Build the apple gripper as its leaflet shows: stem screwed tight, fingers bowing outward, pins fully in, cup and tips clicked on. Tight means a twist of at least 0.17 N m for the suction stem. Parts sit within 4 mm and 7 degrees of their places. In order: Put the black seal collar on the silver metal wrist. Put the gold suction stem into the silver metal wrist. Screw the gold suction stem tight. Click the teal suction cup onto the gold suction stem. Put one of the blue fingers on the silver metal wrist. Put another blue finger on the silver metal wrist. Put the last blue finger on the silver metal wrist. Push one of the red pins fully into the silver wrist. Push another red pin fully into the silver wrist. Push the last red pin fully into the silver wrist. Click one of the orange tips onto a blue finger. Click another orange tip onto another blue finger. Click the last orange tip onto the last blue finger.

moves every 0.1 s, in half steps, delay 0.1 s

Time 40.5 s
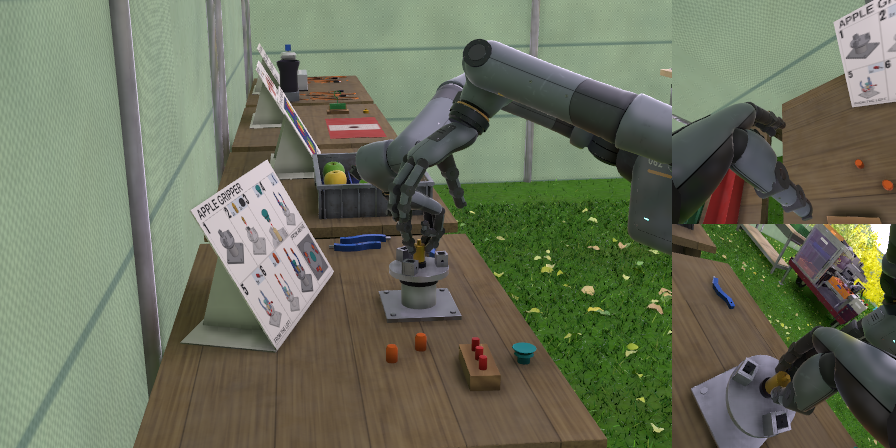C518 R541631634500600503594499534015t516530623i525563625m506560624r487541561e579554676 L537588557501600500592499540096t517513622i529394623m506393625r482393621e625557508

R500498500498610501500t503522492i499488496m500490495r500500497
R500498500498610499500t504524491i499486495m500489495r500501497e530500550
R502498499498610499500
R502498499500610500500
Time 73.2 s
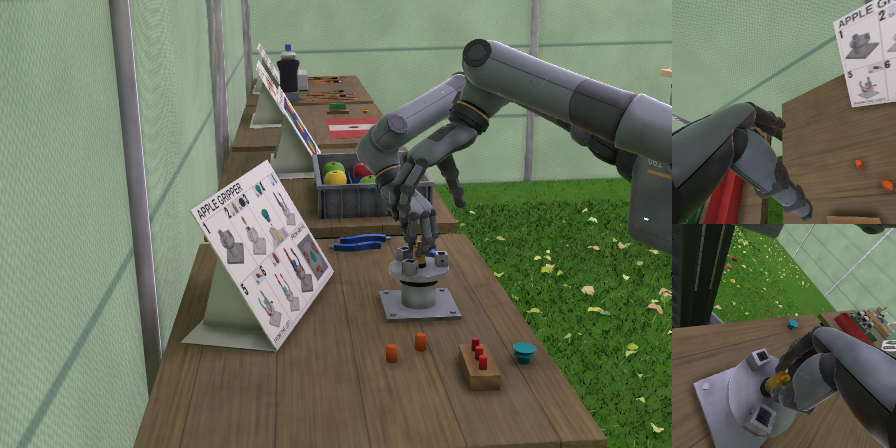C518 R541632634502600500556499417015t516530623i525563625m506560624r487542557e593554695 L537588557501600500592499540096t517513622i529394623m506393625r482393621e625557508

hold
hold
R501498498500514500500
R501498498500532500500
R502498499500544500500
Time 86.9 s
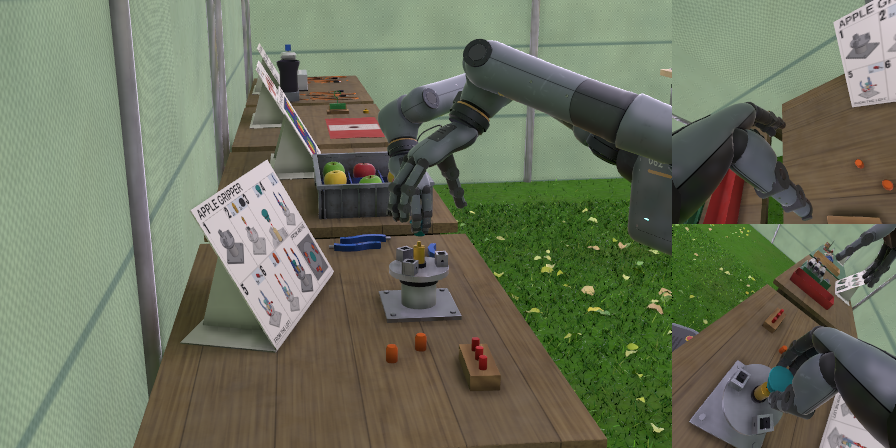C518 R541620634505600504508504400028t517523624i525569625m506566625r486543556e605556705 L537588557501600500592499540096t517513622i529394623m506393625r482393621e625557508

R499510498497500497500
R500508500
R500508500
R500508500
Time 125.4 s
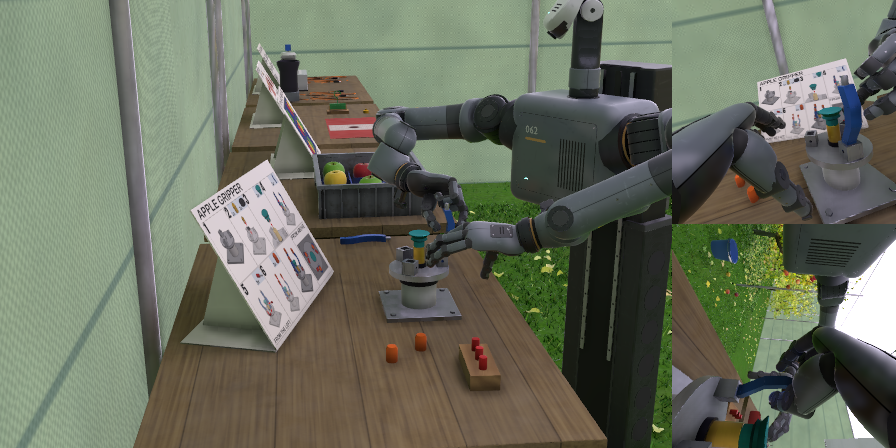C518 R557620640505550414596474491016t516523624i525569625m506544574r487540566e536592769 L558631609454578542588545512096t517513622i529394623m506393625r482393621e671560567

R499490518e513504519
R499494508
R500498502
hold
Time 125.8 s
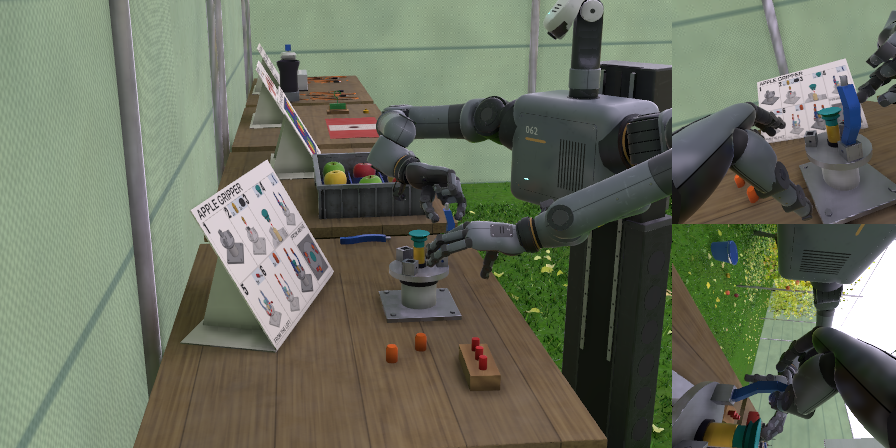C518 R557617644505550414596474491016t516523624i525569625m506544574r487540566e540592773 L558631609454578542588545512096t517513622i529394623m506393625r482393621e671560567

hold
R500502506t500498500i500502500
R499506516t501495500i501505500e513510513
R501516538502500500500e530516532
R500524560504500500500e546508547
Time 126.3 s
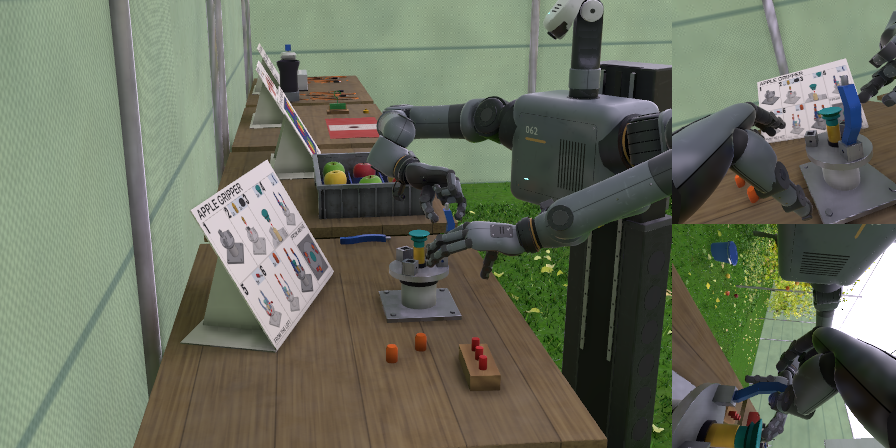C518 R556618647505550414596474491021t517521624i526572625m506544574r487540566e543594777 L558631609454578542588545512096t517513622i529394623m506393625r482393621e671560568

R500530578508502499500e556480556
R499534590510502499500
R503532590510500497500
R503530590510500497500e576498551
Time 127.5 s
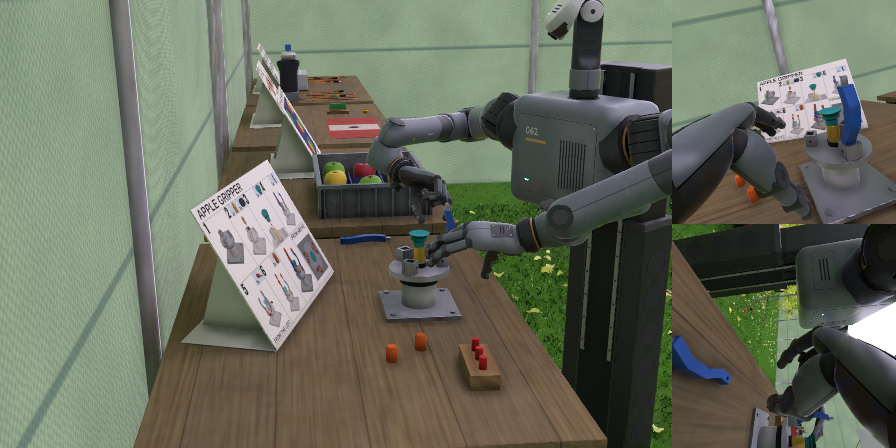C518 R555639709503568427594474479024t517519623i526574625m506544574r487540566e598603801 L558631609454578542588545512096t517513622i529394623m506393625r482393621e671560568

R498566530508500497500
R499550508
R500532500t500502500i500498500
Rt500506499i500494499m500500499r500500499
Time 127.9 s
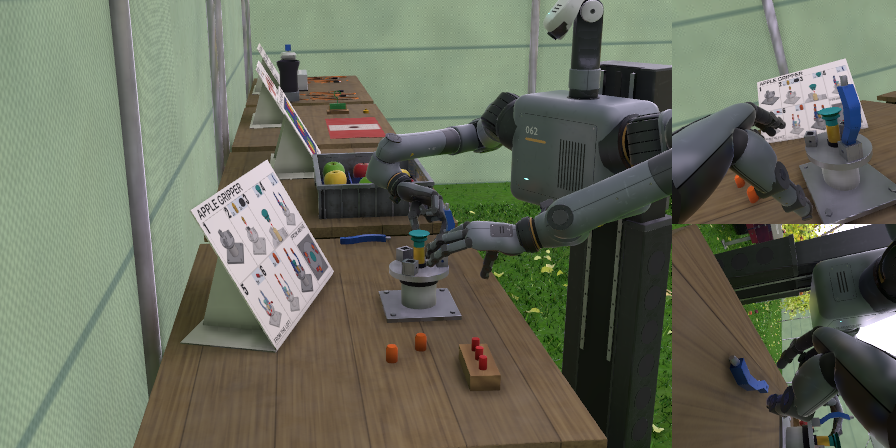C518 R555650715504570429594473478024t517519623i526574625m506544574r487540566e600607800 L557631609454578542588545512096t517513622i529394623m506393625r482393621e671560568

Rt500501500i500499500m500500501r500500501
R500500500
Rm500500501r500500501
R500500500t500499500
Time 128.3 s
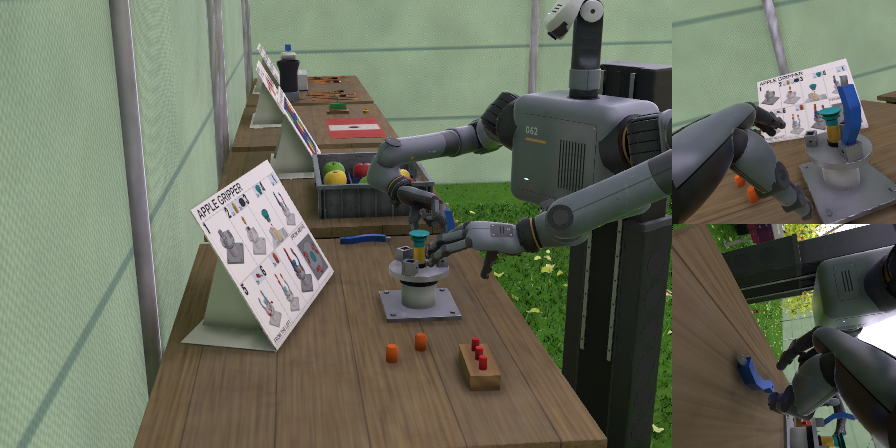C518 R555652715503571429594474478021t517520623i526572625m506544575r487540567e600607800 L558631609454578542588545512096t517513622i529394623m506393625r482393621e671560568

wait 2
R500504500
R500510500
R500518500498500500500
R500524500
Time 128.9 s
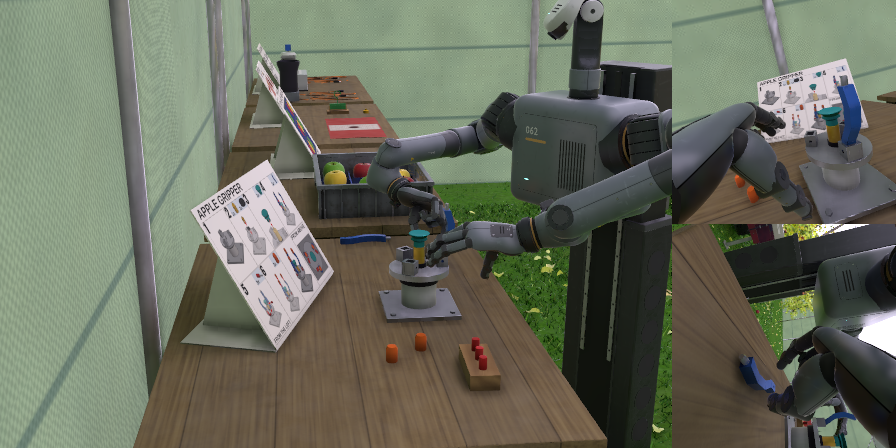C518 R555652715503571429594474478022t517520623i526572625m506544575r487540567e600607800 L558631609454578542588545512096t517513622i529394623m506393625r482393621e671560568

R500526498
R500526500
R500520500
R500512500
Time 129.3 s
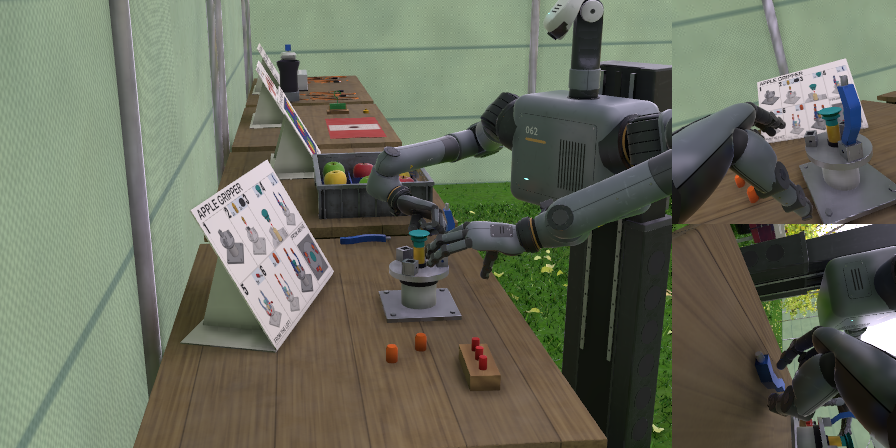C518 R555658715503570429594473478021t517520623i526572625m506544575r487540567e599609799 L558631609454578542588545512096t517513622i529394623m506393625r482393621e671560568

hold
Rt501502501i500496500
Rt501504501i499494500
hold
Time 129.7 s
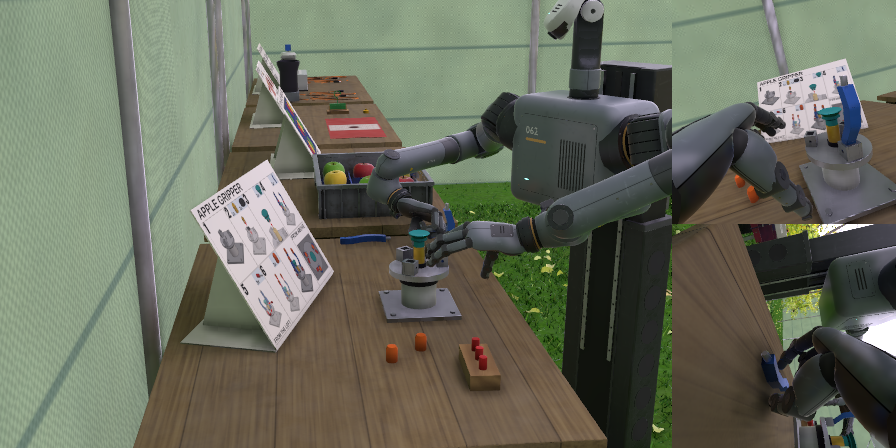C518 R555659715503570429594474478019t515522623i526570625m506544575r487540567e599609799 L558631609454578542588545512096t517513622i529394623m506393625r482393621e671560567

Rt502505500i500494500
Rt502506500i499494500
Ri499494500
Rt502505500i500494500
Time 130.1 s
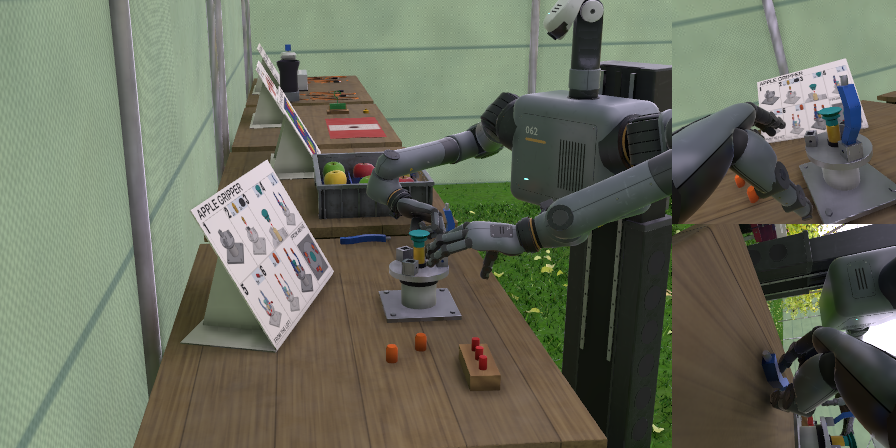C518 R555659715503570429594474478010t515527624i525563625m506544575r487540567e599609799 L558631609454578542588545512096t517513622i529394623m506393625r482393621e671560568

Rt501505500i499494500
Rt501505500i499494500
Rt501505500i499493500
Rt501505499i499494498m500500499r500500499
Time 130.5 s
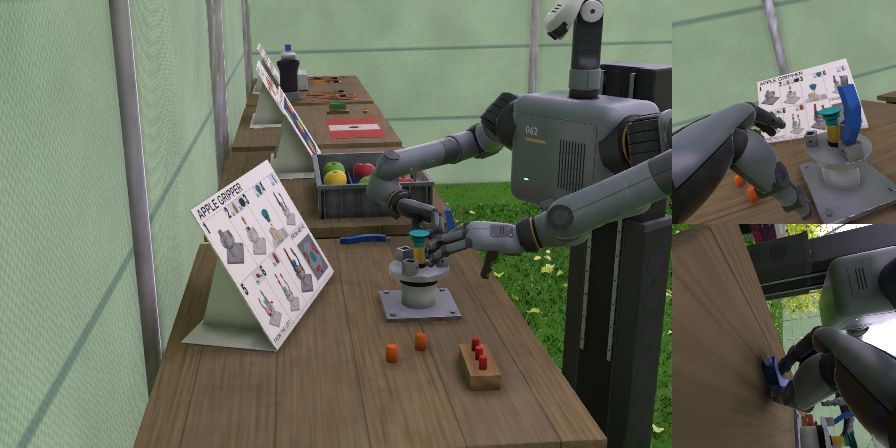C518 R555659715503570429594474478003t516531624i524558626m506544575r487540567e599609799 L558631609454578542588545512096t517513622i529394623m506393625r482393621e671560568

Rt502510497i499489495m500500497r500500497
R500500500t502512496i499488494
R500496500t502507498i500493497m500500497r500500497e496492502
R500488500m500500497r500500497
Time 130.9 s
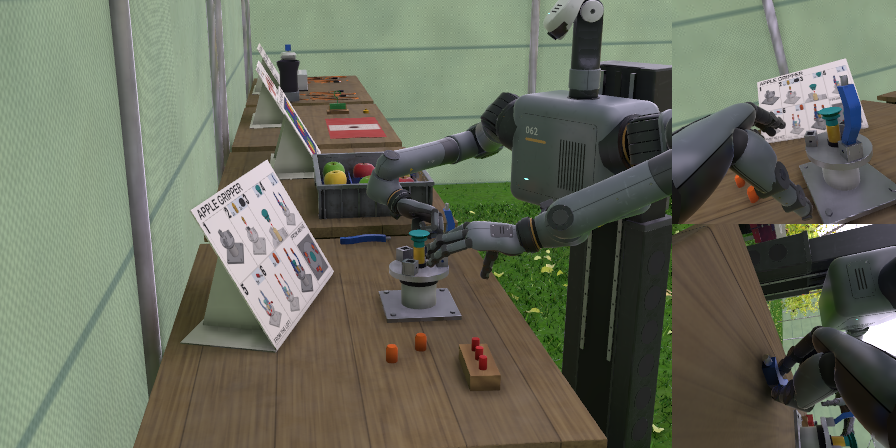C518 R555659715503570429594474478001t515532624i524556625m506544572r487540564e599609799 L558631609454578542588545512096t517513622i529394623m506393625r482393621e671560568

R500476500m500500497r500500497
R502468500m500500497r500500497
R502466500
R500468500m500500497r500500497
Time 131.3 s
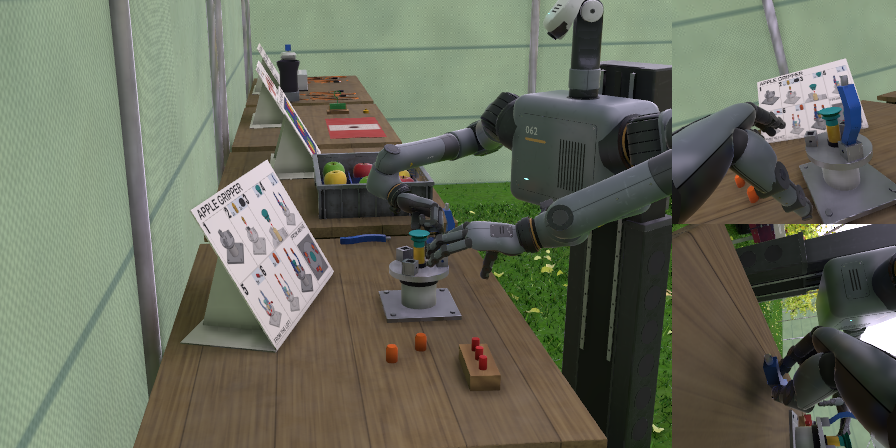C518 R555654715503570429594474478002t516532624i524557625m506544569r487540561e600607800 L558631609454578542588545512096t517513622i529394623m506393625r482393621e671560567

R500474500
R500486500
R500494500m500501498r500501499
hold
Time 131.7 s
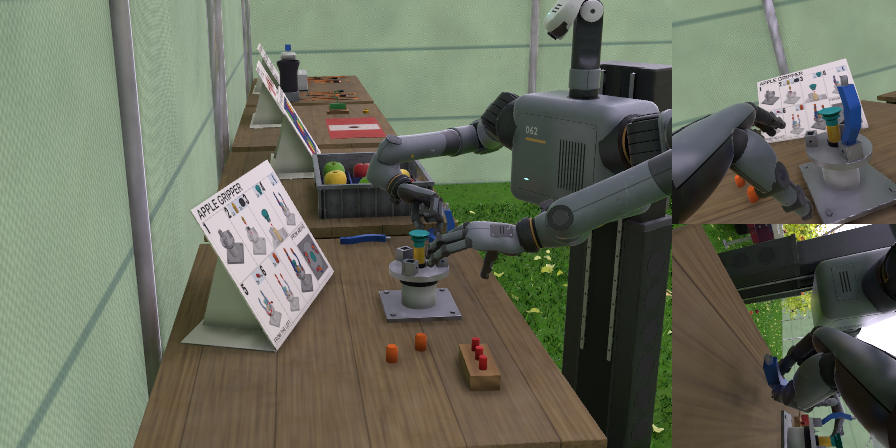C518 R555650715503570429594474478002t516532624i524557625m506544566r487540558e600607800 L558631609454578542588545512096t517513622i529394623m506393625r482393621e671560567

hold
R500498500500498500500m500500499r500501499
R500488500
R498478496500500498500
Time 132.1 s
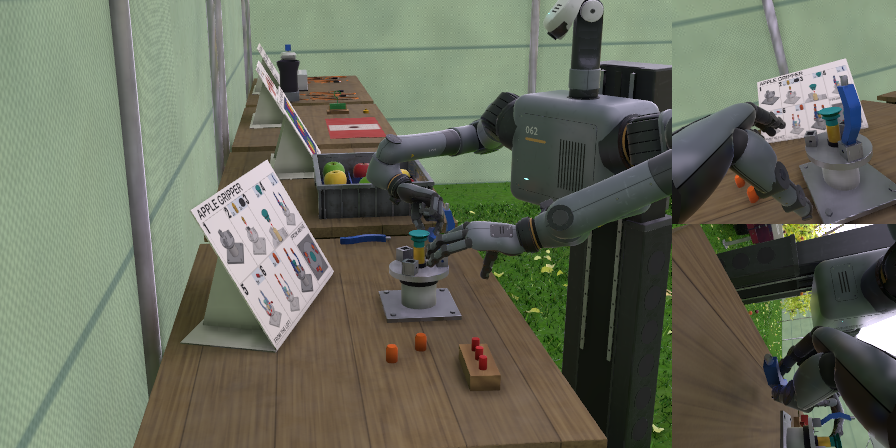C518 R555649715504570429594473479002t516532624i524557625m506545565r487542557e600607800 L558631609454578542588545512096t517513622i529394623m506393625r482393621e671560567

R490466475503502488500e466492503
R482456447506504475500e428492497
R472444424509502465500e393490488
R469434410515500459500t501508497i499491496r500501500
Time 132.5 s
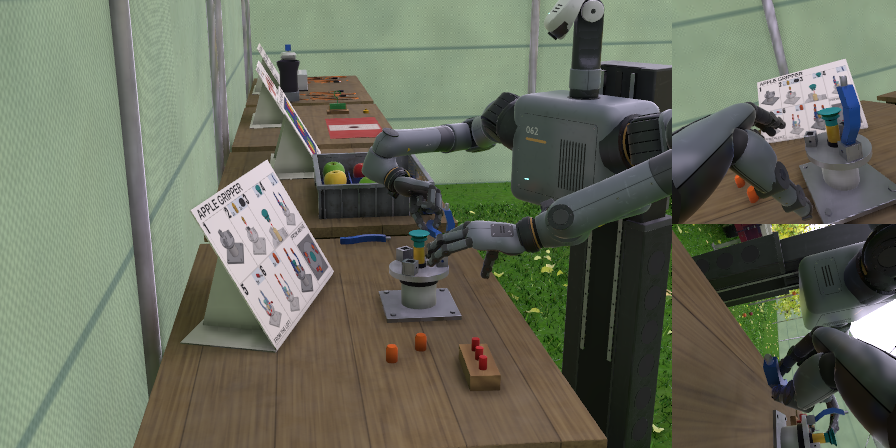C518 R553641708512572431590463476002t516532624i524557625m506545564r487542557e586605799 L558631610454578542588545512096t517513622i529394623m506393625r482393621e671560568

R473430406521498458500t501510497i499490496
R477430407527496462500t502512496i499488495m500500499
R480434413532496466500t503514496i499487495e381482439
R482440417536496469500t504515496i499485494e398520423
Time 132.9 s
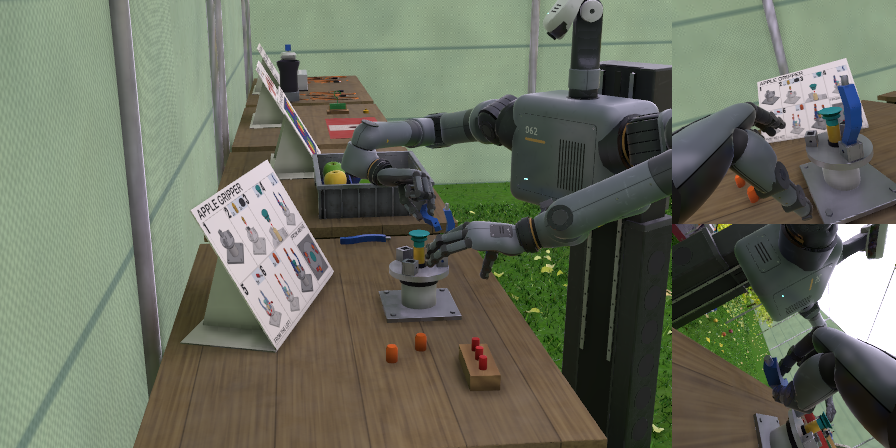C518 R549627689535576446577443470002t515532623i524556625m506545564r486543557e558599788 L558631609454578542588545512096t517513622i529394623m506393625r482393621e672560568

R484444417540494473500e409550408
R484448415550496476500e412552390
R484454413559498480500e413526380
R484462415563502485500
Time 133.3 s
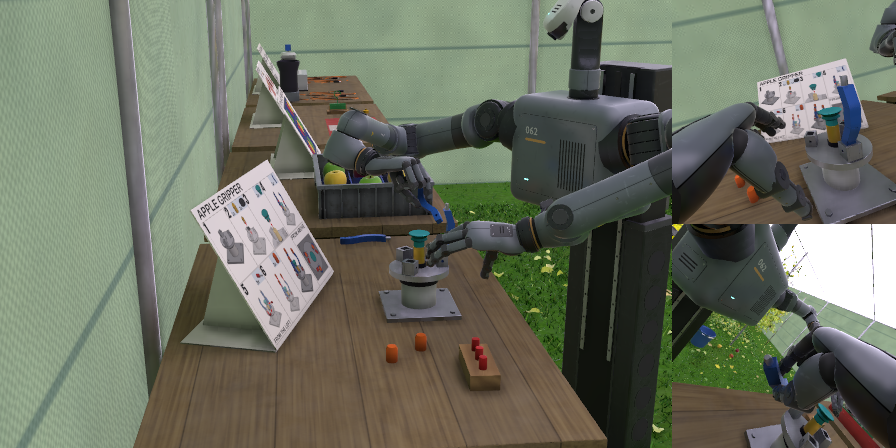C518 R546616672553581475567443453001t515533623i524556625m506545563r486543557e538608766 L557631610454579542588545512096t517513622i529394623m506393625r482393621e671560568

R482472421566506491500
R479482431564512497500
R478490441560516502500
R476494450555520506500
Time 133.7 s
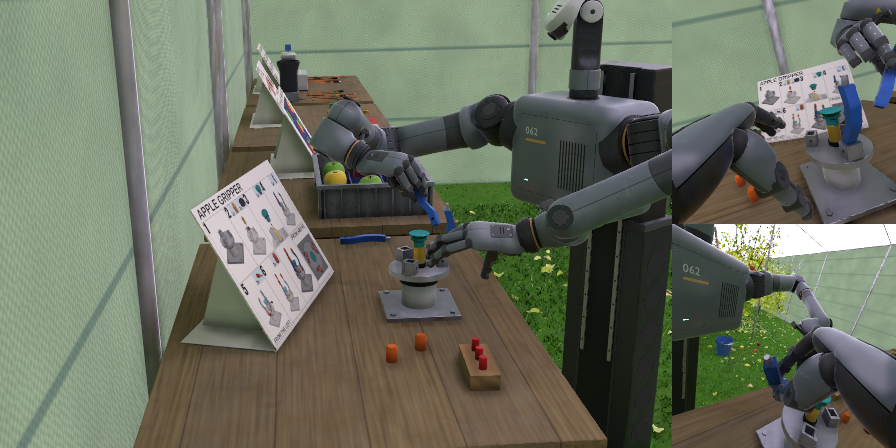C518 R542610657557581512561468427001t515533623i524556625m506545563r486543557e527600746 L558631609454578542588545512096t517513622i529394623m506393625r482393621e672560568

R477498458547522509500
R477498466539522509500
R478498472535522509500e488458471
R478496476531522510500
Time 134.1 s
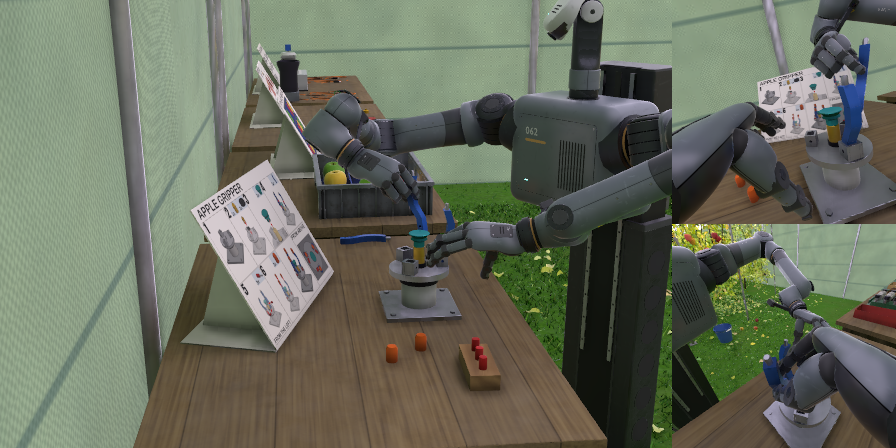C518 R537610650556577530549498413001t515533623i524556625m506545563r486543557e523593736 L558631609454578542588545512096t517513622i529394623m506393625r482393621e671560568

R478496480525522508500
R483496481521520508500
R485496485519516507500t504510497i499489495r500500499
R489504491512512505500t503506498i499493497
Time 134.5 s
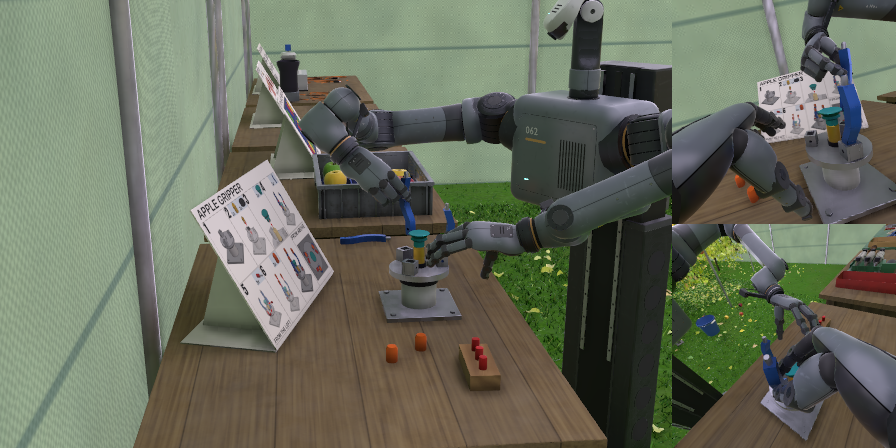C518 R532609645557574536535518408001t515533623i524556625m506545563r486543557e522588732 L558631609454578542588545512096t517513622i529394623m506393625r482393621e671560568

R494514496506506504500
R500514500r500500501
R500512500m500500501
R500510500
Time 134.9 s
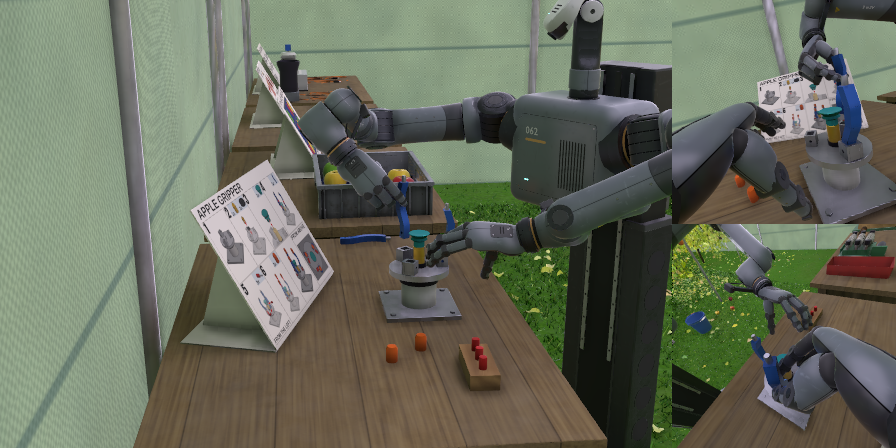C518 R531611644557574537531523408002t516532623i524557625m506545563r486543556e522588732 L558631609454578542588545512096t517513622i529394623m506393625r482393621e671560568

R500508500
hold
hold
hold
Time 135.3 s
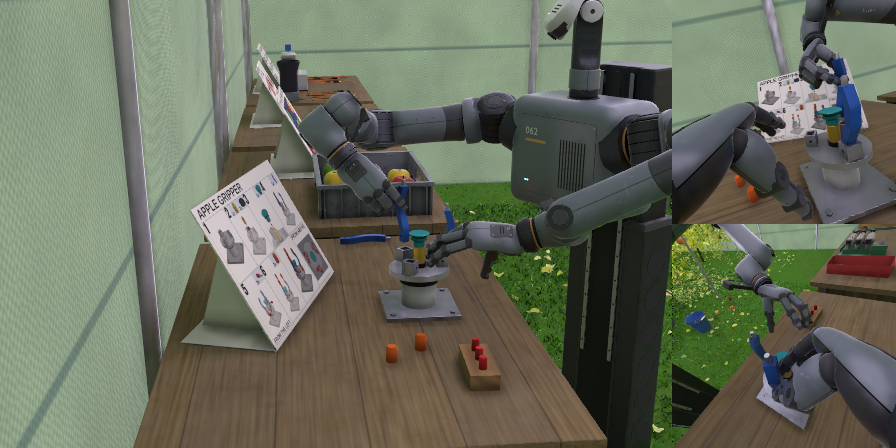C518 R531613644557574537531522408002t516532623i524557625m506545564r486543557e522589732 L558631609454578542588545512096t517513622i529394623m506393625r482393621e671560568

R502502500500502500500
R500508500500504498500
R500512502500504496500
R500514504500504496500
R500510502
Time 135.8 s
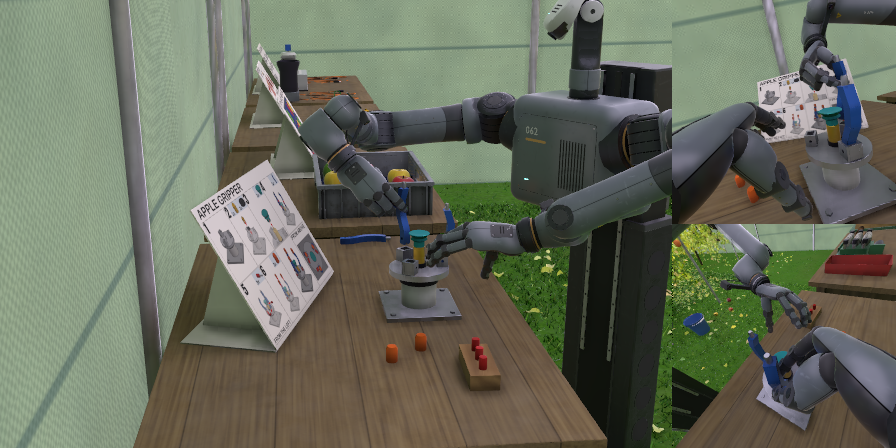C518 R531615645559573536529522407002t516532623i524557625m506545564r486543557e522590734 L558631609454578542588545512096t517513622i529394623m506393625r482393621e671560568

R500508500
R500506500
R500508500
R500508500
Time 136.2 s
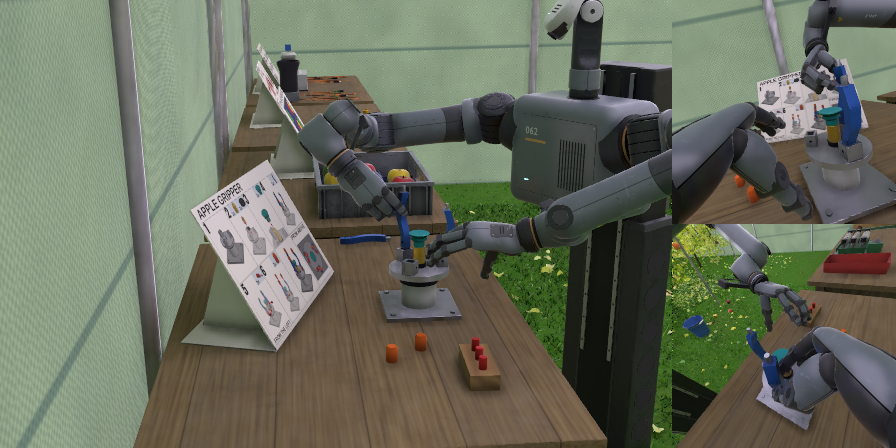C518 R531616645559572535529522407002t516532623i524557625m506545564r486543557e523591734 L558631609454578542588545512096t517513622i529394623m506393625r482393621e671560568

R500506500
R500504500
hold
hold
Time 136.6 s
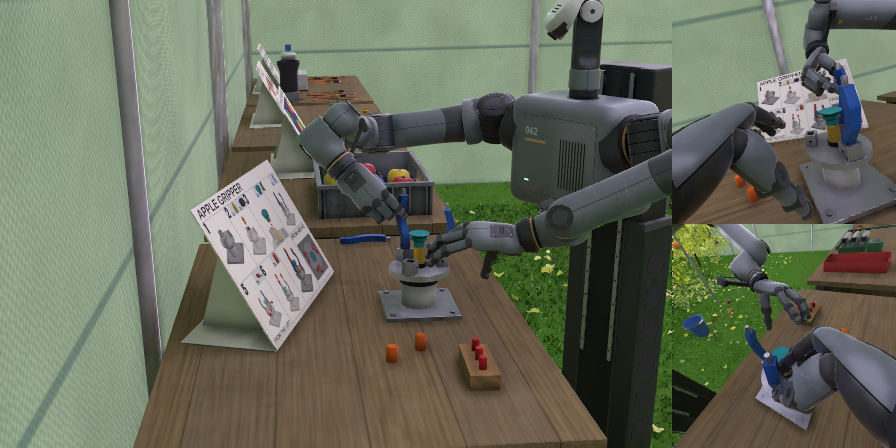C518 R531618645559572535529521407002t516532623i524557625m506545564r486543557e523592734 L558631609454578542588545512096t517513622i529394623m506393625r482393621e671560568

hold
R500502500
R500508500
R500514500
R500518502
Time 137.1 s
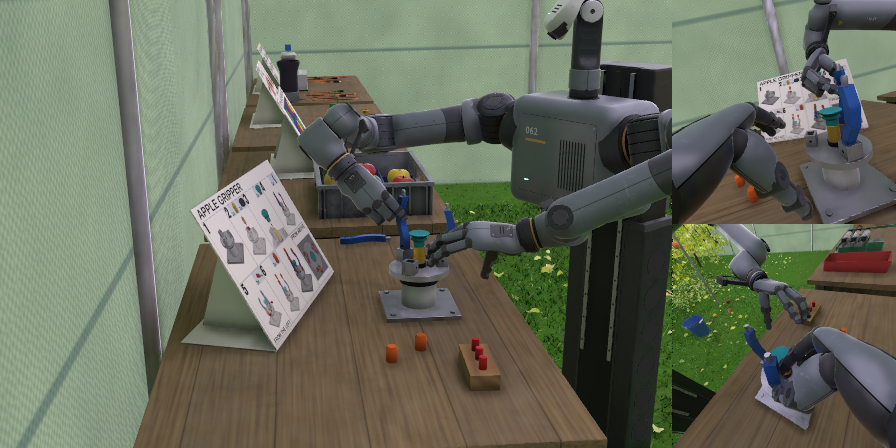C518 R531619645559572535529521407002t516532623i524557625m506545564r486543557e523592734 L558631609454578542588545512096t517513622i529394623m506393625r482393621e671560568

R500518502
R500518500
R502514500
R502510500
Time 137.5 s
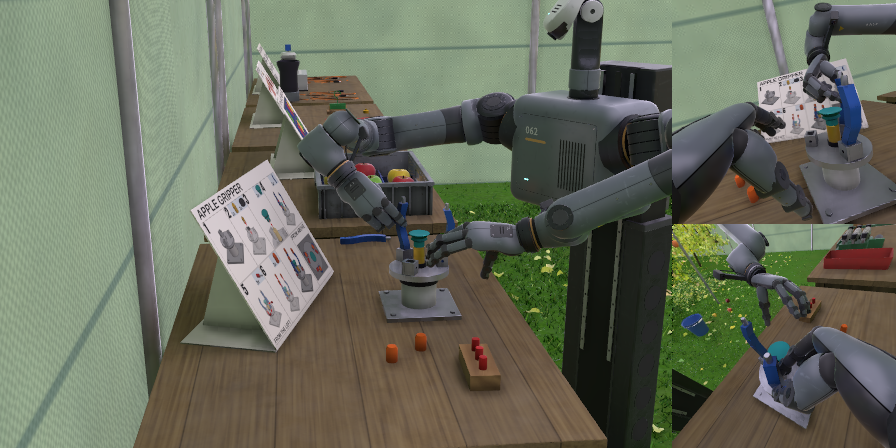C518 R531623645559572535529522407002t516532623i524557625m506545564r486543557e523594734 L558631609454578542588545512096t517513622i529394623m506393625r482393621e671560568

hold
R500504500t502509498i500492497
Rt502510498i499490497m500500499
Rt502512497i499489496
Rt502514496i499487495r500500499
R500502500t502516495i499486494
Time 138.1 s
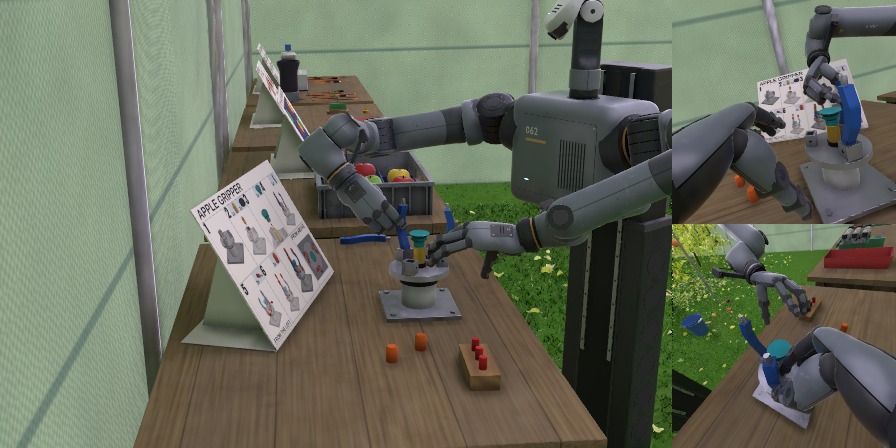C518 R531623645559572535529521407002t516532623i524556625m506545564r486543557e523594734 L558631609454578542588545512096t517513622i529394623m506393625r482393621e671560568

Rt502512497i499489496
Rt501504499i500496499r500500501
Rt500499500i500501500r500500501
Rt500498500i500501500
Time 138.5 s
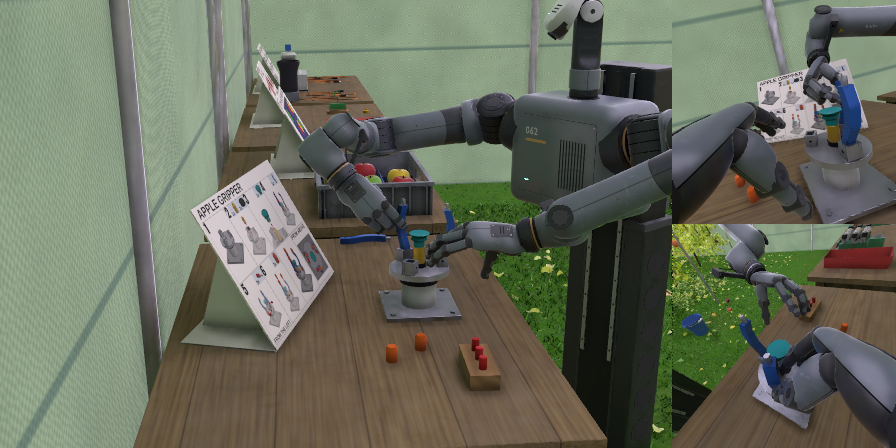C518 R531623645559572535529521407003t516531623i524556625m506545563r486543557e523594734 L558631609454578542588545512096t517513622i529394623m506393625r482393621e671560568

Rt500498500i500502500
Rt500498500i500503500
Rt501495500i501508500m500500502r500499501
Rt501493500i501511500m500499506r500499505
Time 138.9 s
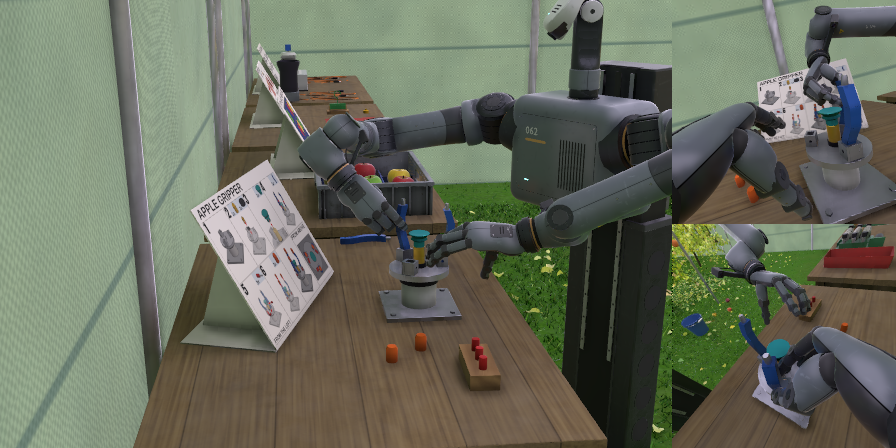C518 R531623645559572535529521407008t516528623i525560625m506545564r486543557e523594734 L558631609454578542588545512096t517513622i529394623m506393625r482393621e671560568

Rt501495500m500498507r500499505
Rt501498500m500499507r500499505
Rm500500506r500499505
Rr500499504
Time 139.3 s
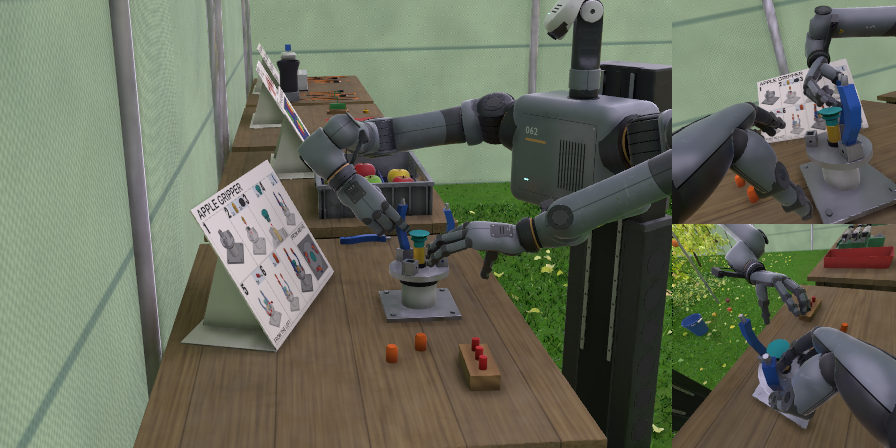C518 R531623645559572535529521407017t517523623i526569625m506543572r487541564e523594734 L558631609454578542588545512096t517513622i529394623m506393625r482393621e671560568

R500498500
R496494498
R492488495
R485478489e497486486
